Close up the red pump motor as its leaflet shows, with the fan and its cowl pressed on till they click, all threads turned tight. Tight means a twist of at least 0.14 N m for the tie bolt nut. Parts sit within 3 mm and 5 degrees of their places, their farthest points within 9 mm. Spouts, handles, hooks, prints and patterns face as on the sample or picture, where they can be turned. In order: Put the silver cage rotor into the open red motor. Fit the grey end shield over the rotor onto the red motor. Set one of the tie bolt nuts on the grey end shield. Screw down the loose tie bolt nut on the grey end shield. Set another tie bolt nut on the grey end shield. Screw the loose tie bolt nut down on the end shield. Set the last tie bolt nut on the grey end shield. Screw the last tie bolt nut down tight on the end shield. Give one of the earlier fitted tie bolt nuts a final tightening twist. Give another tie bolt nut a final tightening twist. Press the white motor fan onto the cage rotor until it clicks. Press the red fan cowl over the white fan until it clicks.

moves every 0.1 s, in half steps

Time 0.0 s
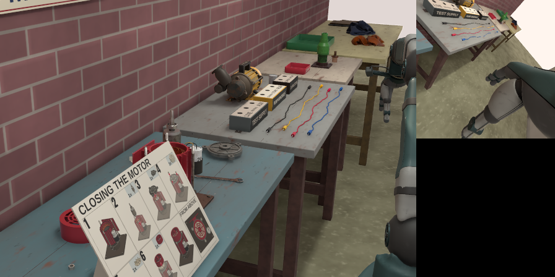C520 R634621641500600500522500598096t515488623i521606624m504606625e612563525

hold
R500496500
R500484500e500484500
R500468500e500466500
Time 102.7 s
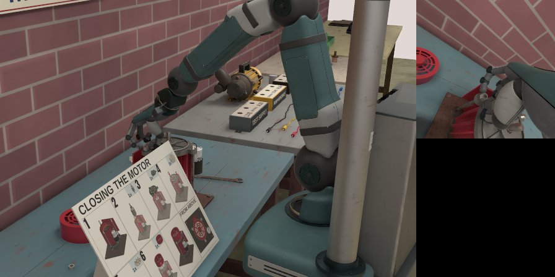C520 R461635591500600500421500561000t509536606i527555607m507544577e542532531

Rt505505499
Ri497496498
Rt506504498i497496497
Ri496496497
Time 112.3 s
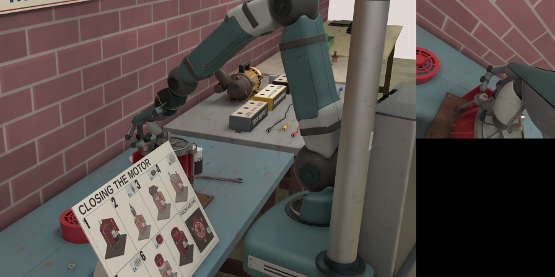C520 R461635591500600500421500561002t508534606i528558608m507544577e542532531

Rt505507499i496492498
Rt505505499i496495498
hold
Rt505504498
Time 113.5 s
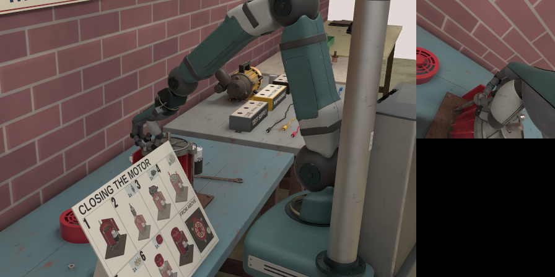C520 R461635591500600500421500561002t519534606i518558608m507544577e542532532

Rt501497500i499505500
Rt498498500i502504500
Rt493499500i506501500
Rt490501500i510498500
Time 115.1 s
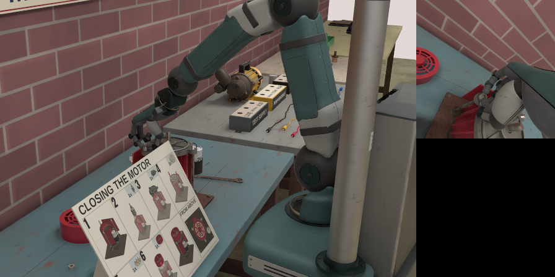C520 R461635591500600500421500561001t515535606i520558608m507544577e542532532

hold
Rt503499500i499500500
Rt503498500i499503500
Rt502497500i499505500
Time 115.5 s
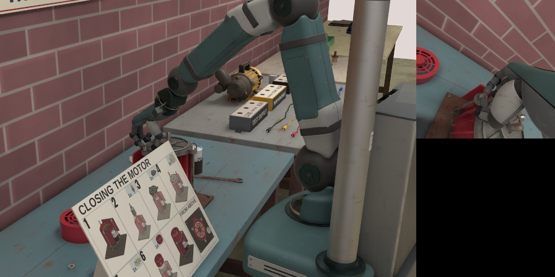C520 R461635591500600500421500561003t519534606i519559608m507544577e542532531

Rt500497500i500504500
Rt495499500i504502500
Rt491501500i509499500
Rt489502500i510496500
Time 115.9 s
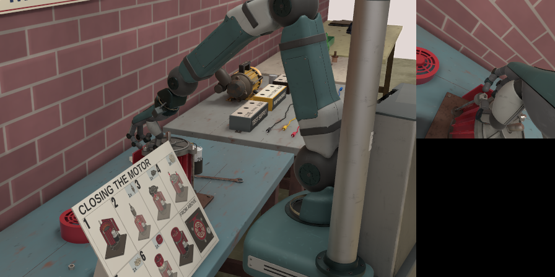C520 R461635591500600500421500561007t515532606i523562608m507544577e542532532

Rt493503500i506496500
Rt498504500i500494499
Rt503506499i496493498
Rt505507498i496492497
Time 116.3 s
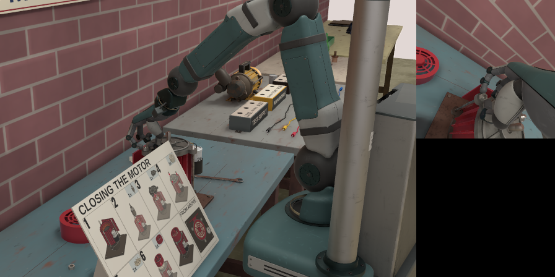C520 R461635591500600500421500561000t509536606i527555608m507544577e542532532

Rt505505499i497495498
hold
Rt506503498i496496497
Ri495496497
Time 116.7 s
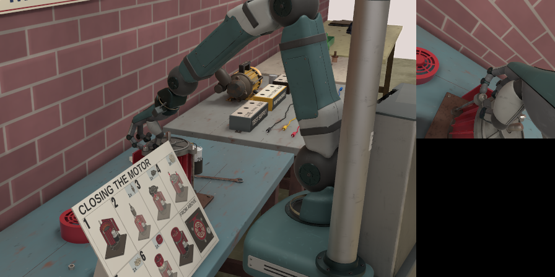C520 R461635591500600500421500561000t510536607i526556608m507544577e542532532

Rt507504497i495496497
Ri496496497
Rt506505497i497496497
Rt505505497
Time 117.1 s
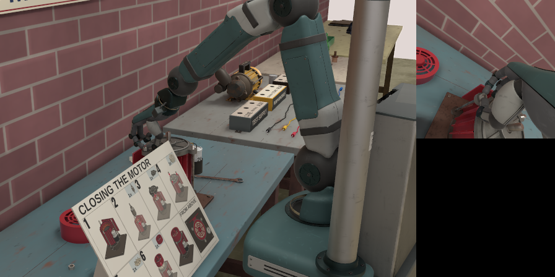C520 R461635591500600500421500561001t516535606i520558609m507544577e542532532

Ri499495497
Rt503499500i499501500
Rt502497499i499504499
Ri499505499
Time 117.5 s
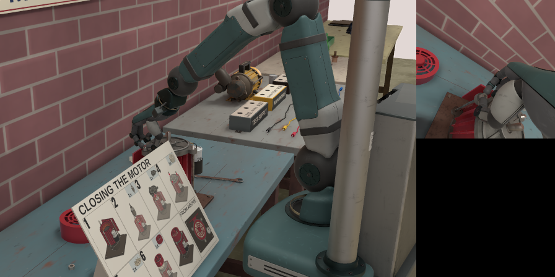C520 R461635591500600500421500561004t519533605i518560608m507544577e542532532

Rt497498500i502503500
Rt493500500i507500500
Rt489501501i510497500
Rt491502501
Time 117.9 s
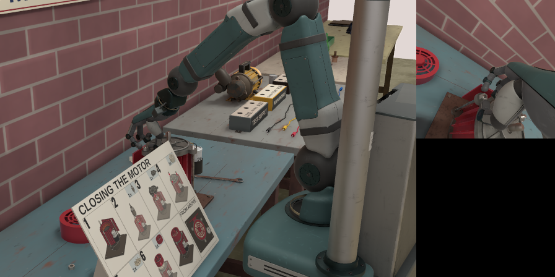C520 R461635591500600500421500561006t512532606i525561608m507544577e542532532

Rt496503500i503495499
Rt501506499i498494499
Rt505508498i496492498
Rt505505499
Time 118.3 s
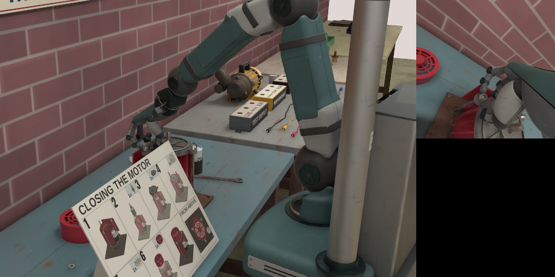C520 R461635591500600501421500561000t509536606i527555608m507544577e542532532

Rt505504499i497496498
Rt505504498
Rt506504498i496496498
Ri495496497
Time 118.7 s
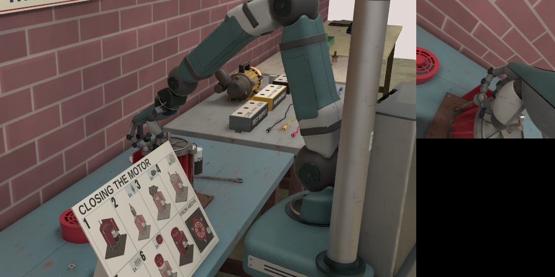C520 R461635591500600500421500561000t511535607i526556608m507544577e542532532

Rt507504497i495496497
Rt507504497i496496497
Ri497495497
Rt505505497
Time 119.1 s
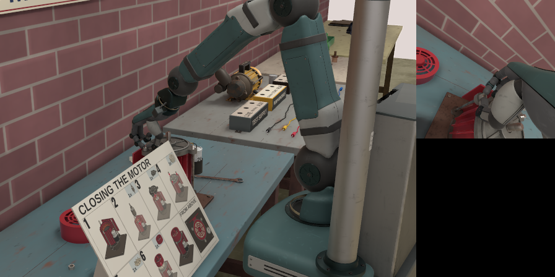C520 R461635591500600500421500561002t517534606i519558608m507544577e542532532

Rt502499500i499500500
Rt502498499i500503499
Rt501497499i499505499
Rt499498500i501504500
